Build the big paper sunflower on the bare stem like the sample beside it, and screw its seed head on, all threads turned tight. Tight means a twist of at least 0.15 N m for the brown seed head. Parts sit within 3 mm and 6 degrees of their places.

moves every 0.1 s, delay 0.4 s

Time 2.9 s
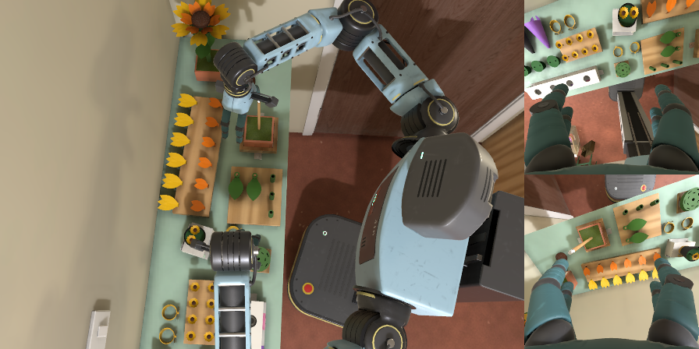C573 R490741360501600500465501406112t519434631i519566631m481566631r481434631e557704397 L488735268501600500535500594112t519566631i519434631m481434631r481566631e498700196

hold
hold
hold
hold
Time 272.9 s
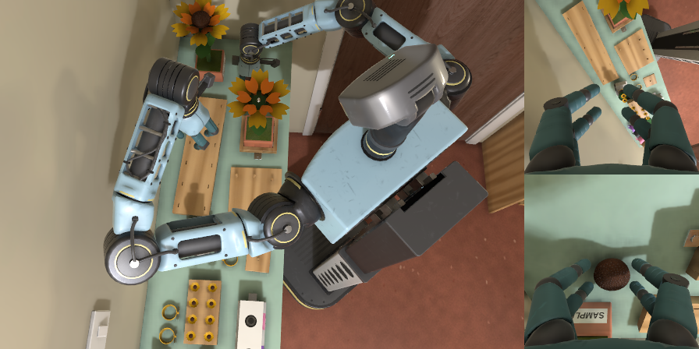C573 R495811425493600501493500400053t519465631i519535631m481535631r481465631e565718415 L467714337500600500582500443030t519523631i519477631m481477631r481523631e447688270

hold
Rt500512500i500488500m500488500r500512500
hold
Rt500511500i500489500m500489500r500511500
Rt500502500i500495499m500495499r500505499
Rt500505498i500491497m500489497r500509497
Rt500508497i500486495m500484495r500514496
R502495500500499500500i500487496
R502486500m500486496
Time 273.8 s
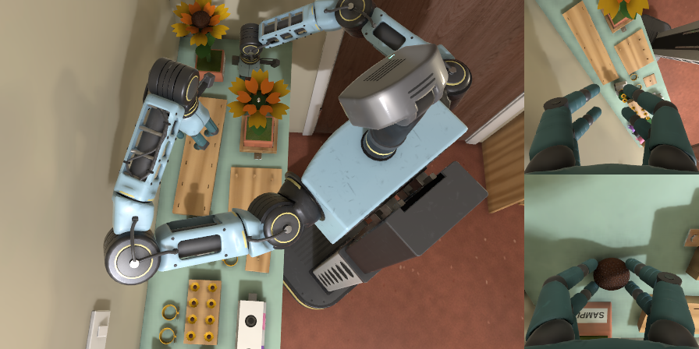C573 R495811425493600501493500400035t519475631i519526632m481527632r481474631e565718415 L467714337500600500582500443030t519523631i519477631m481477631r481523631e447688270

R504473500500493500500m500487496
R506460499500482500500
R509450499500469500500
R511445498500457500500
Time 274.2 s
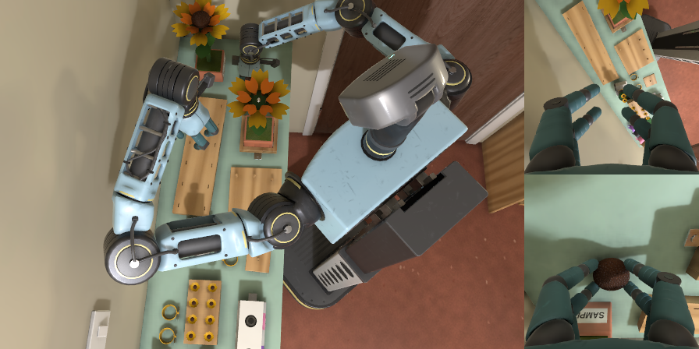C573 R495811425493600501493500400032t519476630i519524631m481525631r481474631e565717415 L467714337500600500582500443030t519523631i519477631m481477631r481523631e447688270

R512445497500449500500
R512446495500444500500
R512447494500442499500
R512447492500441499500
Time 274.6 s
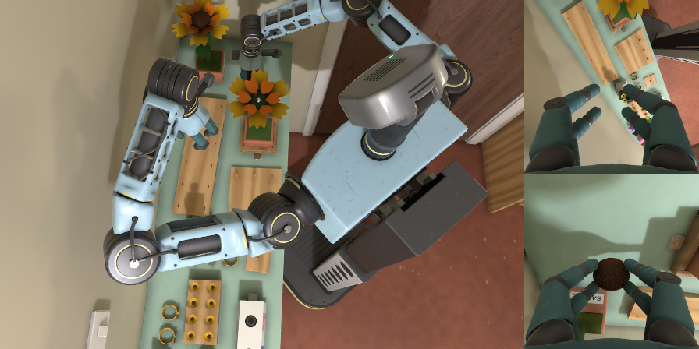C573 R497798425493600499515500401032t519476630i519524631m481525631r481474631e570708419 L467714337500600500582500443030t519523631i519477631m481477631r481523631e447688270

R512447491500440499500
R512447488499440499500
R511448486499440499500e507479499
R510448484499440499500
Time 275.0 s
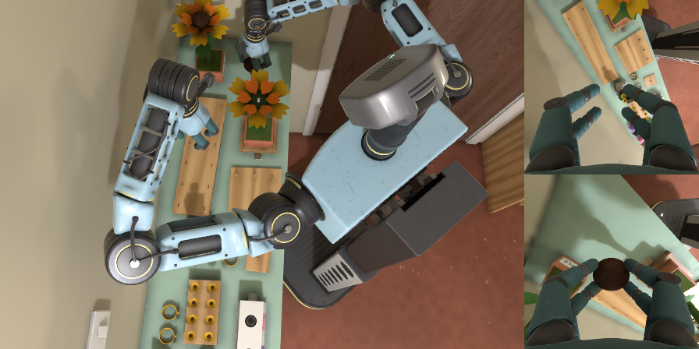C573 R500780424495600496570501429032t519476630i519524631m481525631r481474631e577700422 L467714338500600500582500443030t519523631i519477631m481477631r481523631e447688270

R509449482500440500500
R508451480500440500500
R508453478500440500500
R507456476500440499500
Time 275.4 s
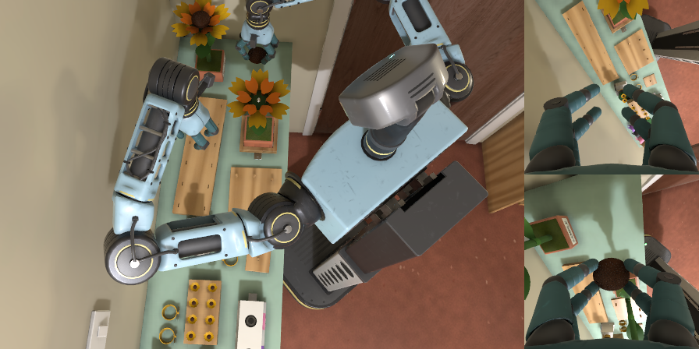C573 R504763420499600493599500489032t519476630i519524631m481525631r481474631e580693422 L467714338500600500582500443030t519523631i519477631m481477631r481523631e447688270

R506459474500439499500
R505462472500438499500
R503466471500438499500e492489492
R502470470500438499500e490489491
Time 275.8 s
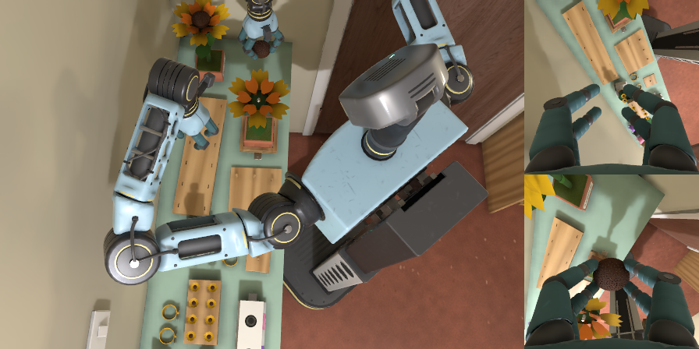C573 R506747413503600495584500554032t519476630i519524631m481525631r481474631e581688421 L467714337500600500582500443030t519523631i519477631m481477631r481523631e447688270

R501474469499438499500e489491491
R500478468499438500500e489494492
R500483468499438500500e488497493
R499488469500437500500e488499493
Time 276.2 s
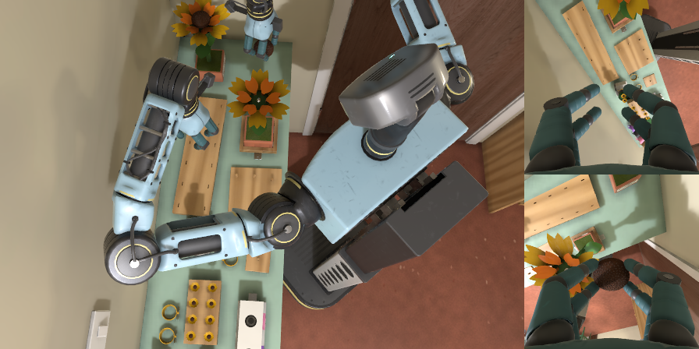C573 R507734404506600499528499596032t519476630i519524631m481525631r481474631e578684419 L467714337500600500582500443030t519523631i519477631m481477631r481523631e447688270

R499493470500437500500
R498497470500438500500
R497502471500442500500
R497508473500447500500
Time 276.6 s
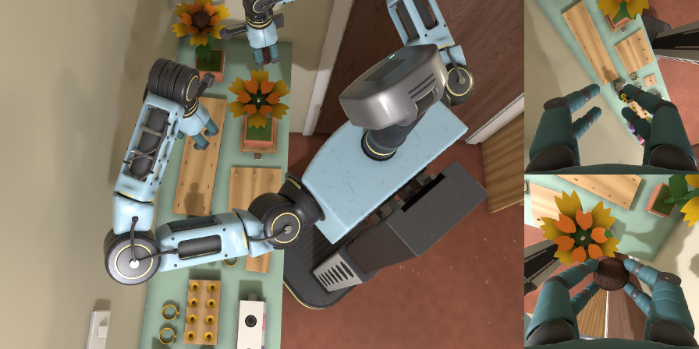C573 R506727394506600503459500591032t519476630i519524631m481525631r481474631e574682416 L467714337500600500582500443030t519523631i519477631m481477631r481523631e447688270

R497514477500457500500
R498519483500469500500
R499520489499481500500
R501518494i501489497m501487497r501514496
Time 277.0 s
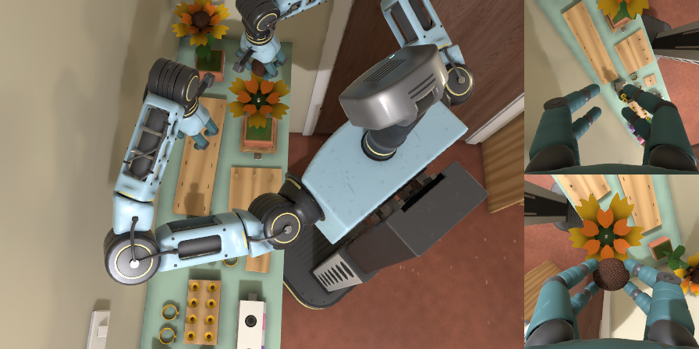C573 R505727384503600507410499543032t519476630i519524631m481525631r481474631e570684414 L467714337500600500582500443030t519523631i519477631m481477631r481523631e447688270

R502513498
R502507500500499500500
R501503500
hold
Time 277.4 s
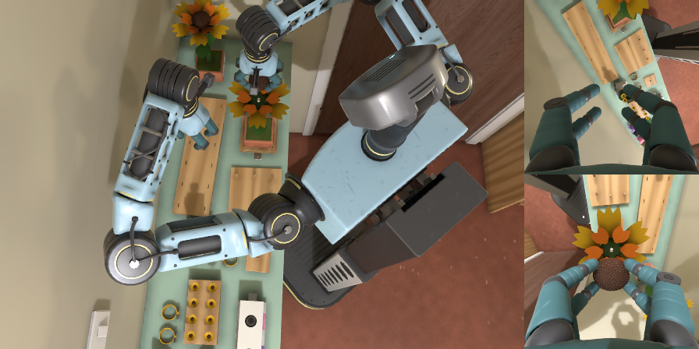C573 R503733379500600507400500509032t519476630i519524631m481525631r481474631e568688414 L467714337500600500582500443030t519523631i519477631m481477631r481523631e447688270

hold
hold
hold
hold
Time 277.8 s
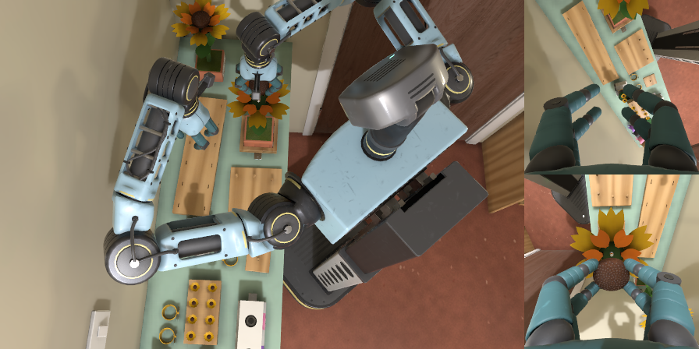C573 R503736378501600507400500507032t519476630i519524631m481525631r481475631e568688415 L467714337500600500582500443030t519523631i519477631m481477631r481523631e447688270

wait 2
R502507500499500500500
R502516500498500500500i501489497m501487496r501514496
R502524500
R502527500497500500500
R501523500
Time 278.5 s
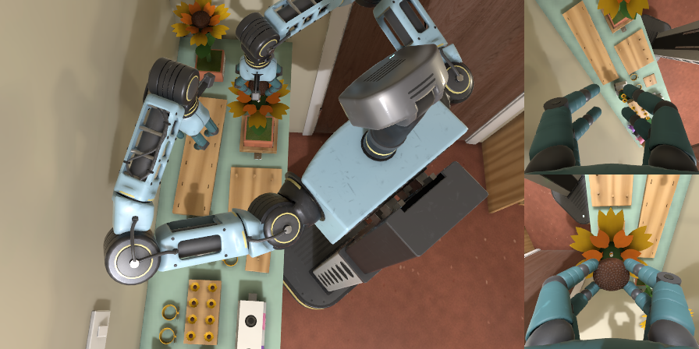C573 R503736378501600507400500507032t519476630i519524631m481525631r481475631e568689415 L467714337500600500582500443030t519523631i519477631m481477631r481523631e447688270

R501517500498500500500i501489497m501487496r501514496e501505502
R501510500i501489497m501487496r501514496e501501501
R502506500i501489497m501487496r501514496e500500500
R502504500i501489497m501487496r501514496e500504501
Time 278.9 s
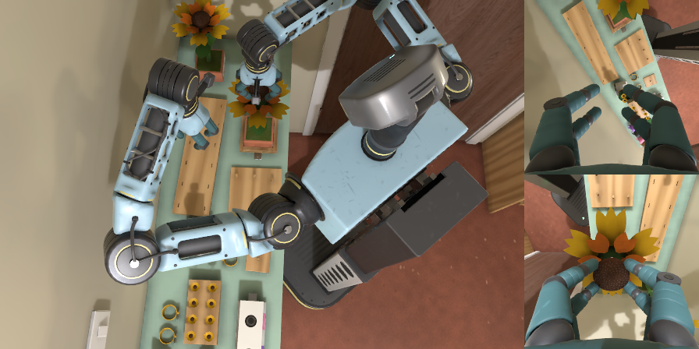C573 R503744378501600504400501507032t519476630i519524631m481525631r481475631e568693416 L467714338500600500582500443030t519523631i519477631m481477631r481523631e447688270

R502504500t499506499i501489497m501487496r501514496e499503500
R502504500i501489497m501487496r501514496
R501503500i501489497m501487496r501514496
Ri501489497m501487496r501514496
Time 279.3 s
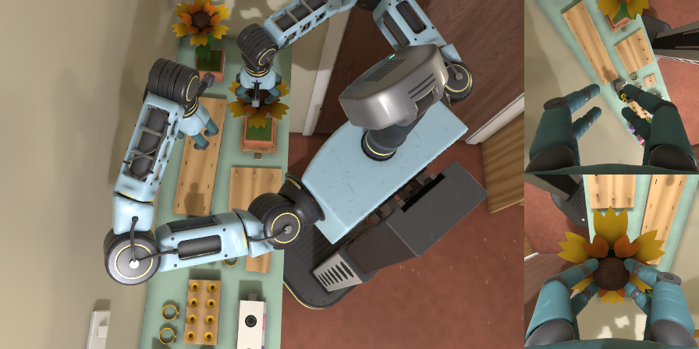C573 R503747378501600503400501507032t519476630i519524631m481525631r481475631e568694416 L467714337500600500582500443030t519523631i519477631m481477631r481523631e447688270

Ri501489497m501487496r501514496
R502500499i501489497m501487496r501514496
Ri502489497m501487496r501514496
R502500500i502489497m502487496r502514496
